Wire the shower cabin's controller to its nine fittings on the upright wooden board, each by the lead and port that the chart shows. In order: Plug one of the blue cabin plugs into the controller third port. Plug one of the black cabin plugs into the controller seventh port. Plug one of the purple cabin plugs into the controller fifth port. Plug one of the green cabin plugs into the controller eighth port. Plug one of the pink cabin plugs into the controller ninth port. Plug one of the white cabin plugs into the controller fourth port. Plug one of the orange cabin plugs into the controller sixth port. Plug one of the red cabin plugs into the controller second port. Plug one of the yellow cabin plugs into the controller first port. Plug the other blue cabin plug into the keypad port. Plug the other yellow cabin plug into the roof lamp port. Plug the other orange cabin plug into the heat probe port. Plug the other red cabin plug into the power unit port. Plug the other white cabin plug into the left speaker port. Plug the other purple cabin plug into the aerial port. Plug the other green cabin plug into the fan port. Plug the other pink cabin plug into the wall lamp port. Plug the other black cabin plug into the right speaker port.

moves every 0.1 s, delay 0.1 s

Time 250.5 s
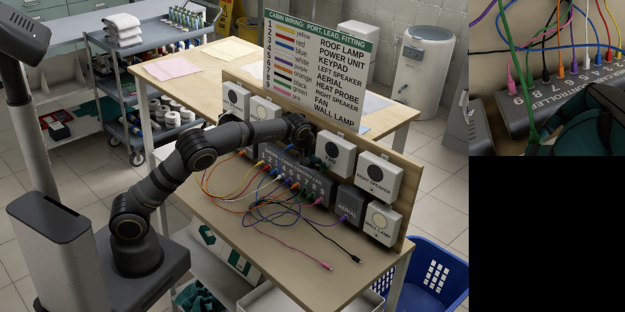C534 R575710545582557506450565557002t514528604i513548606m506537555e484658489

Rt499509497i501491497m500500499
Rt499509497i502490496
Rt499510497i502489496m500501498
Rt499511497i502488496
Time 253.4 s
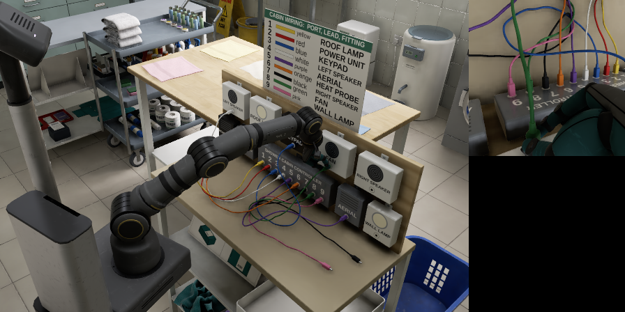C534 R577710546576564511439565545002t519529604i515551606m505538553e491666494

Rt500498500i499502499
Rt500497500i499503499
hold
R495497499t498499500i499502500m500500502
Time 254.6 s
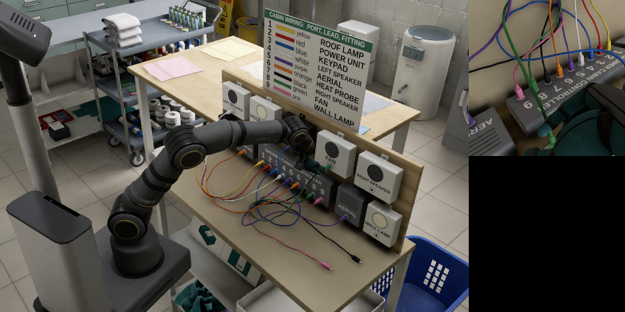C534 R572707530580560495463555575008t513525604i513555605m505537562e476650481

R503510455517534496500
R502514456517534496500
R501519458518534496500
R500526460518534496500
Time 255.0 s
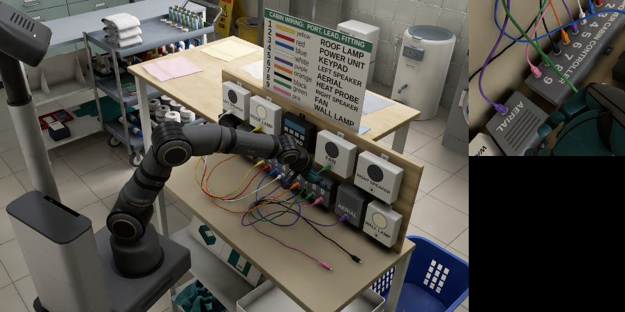C534 R573711515576560476498539592008t513524604i513555605m505537562e470646478

R499533462517534496500
R497541465517534496500
R495547467517533496500
R494552468517533496500
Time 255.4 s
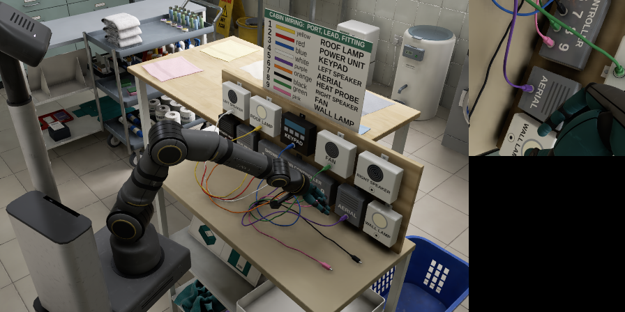C534 R573723503567564461534520592008t513524604i513555605m505537562e470646478

R494555468517534496500
R496556473515530496500
R499557482511524497500
R502551490507515498500
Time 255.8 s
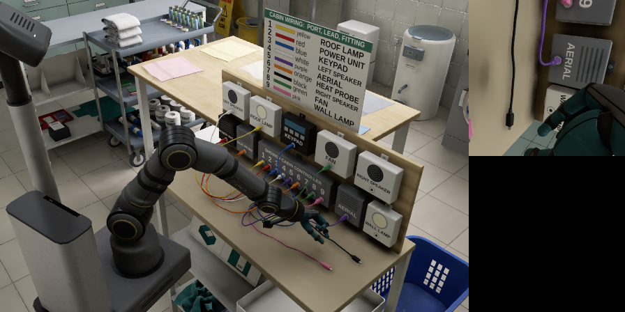C534 R571739494555569453562504579008t513524604i513555605m505537562e475649478

R504541498e527523495
R504527501
hold
R501506501
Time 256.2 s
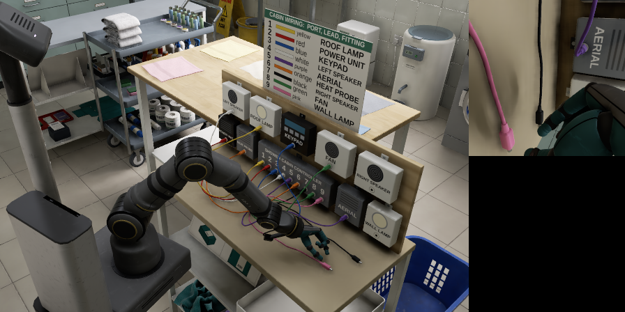C534 R572752492551571451569500572008t513524604i513555605m505537562e485657476

hold
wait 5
R501499501
hold
hold
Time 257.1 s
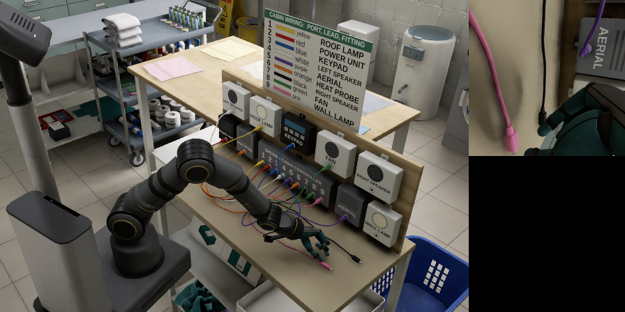C534 R572753492551571451569500572008t513524604i513555605m505537562e485657476

hold
R501506500500501500500
R502513499
R503519499
R503520498
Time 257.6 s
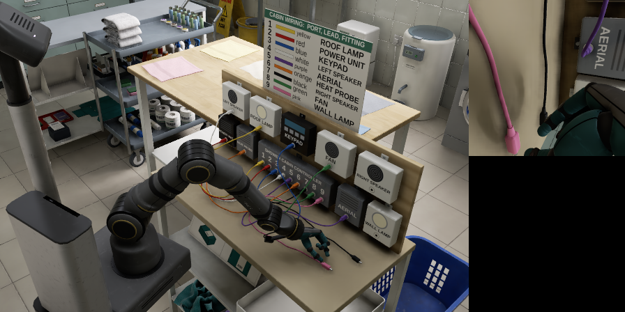C534 R573755492551571451569500572008t513524604i513555605m505537562e487659476

R502516499
R501511499
R500506500
R500503500
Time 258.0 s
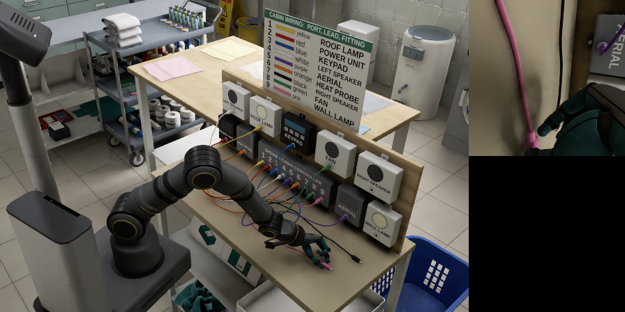C534 R574760492551571451570500572008t513524604i513555605m505537562e489662476

hold
Rt500502500i500497500
Rt500504500i500495500
Ri500494500
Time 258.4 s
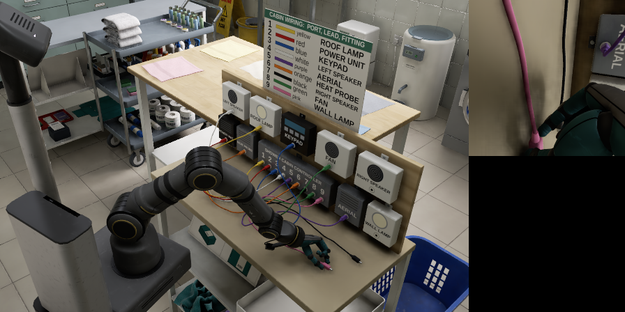C534 R574760492551571451570500572006t513526604i513553606m505537562e490663476

Rt500504500i501494500
Rt500504500i501493500
Rt500501500i501495499
Rt500504498i501493497m500500499
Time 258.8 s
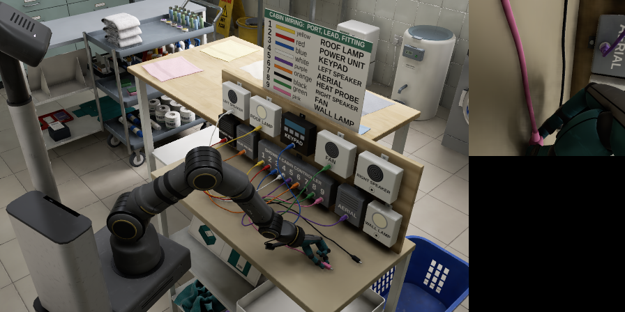C534 R574760492551571451570500572003t513528605i513550607m505537562e490663476

Rt501509497i502490496m500500497
Rt501512496i502489495
Ri502489496m500500497
Rm500500497
hold
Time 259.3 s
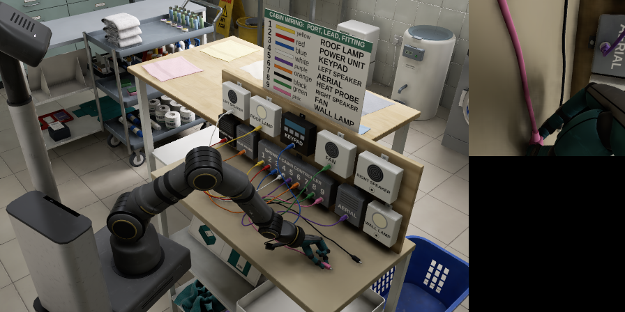C534 R574760492551571451570500572001t512529604i513548605m505537558e490663476

Rm500500497
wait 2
R500490500497498500500t502511497i502488496m500500498
R500481500493495500500
R503473501487490501500t502509497i502490497m500500498
